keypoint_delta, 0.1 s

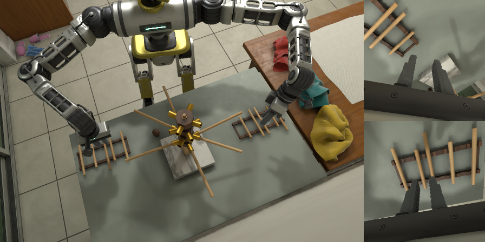R -352 895 316, 1 100 -3, -94 0 -35, 19. L 280 832 384, -32 92 -24, -43 -37 -82, 30. Base. Camera 1005, -4 91 42, 100 4 0

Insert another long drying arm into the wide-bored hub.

R487532495498500507497500507 L500500500 B500500500
